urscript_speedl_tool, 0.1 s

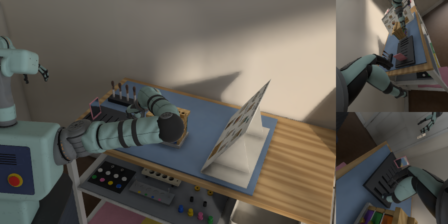R -120 891 1192, 16 96 24, -87 2 50, 26, tips 12 18 105, 17 57 106, 3 57 105. L -571 782 1340, 9 100 1, -98 9 -18, 69, tips 12 1 105, 18 -80 105, 3 -80 105. Base. Camera 1799, 1 58 82, 100 -2 0

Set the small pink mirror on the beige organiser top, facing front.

speedl(in_tool([-0.058, 0.286, -0.028, -0.02, 0.30, -0.07]), a=5) # right
rq_move(192) # right
set_thumb([0.000, 0.000, 0.000]) # right
set_index([0.000, -0.010, 0.001]) # right
set_middle([0.000, 0.000, 0.000]) # right
speedl(in_tool([0.000, 0.000, 0.000, 0.00, 0.00, 0.00]), a=5) # left
rq_move(38) # left
set_thumb([0.000, 0.000, 0.000]) # left
set_index([0.000, 0.000, 0.000]) # left
set_middle([0.000, 0.000, 0.000]) # left
set_base([0.000, 0.000, 0.00])
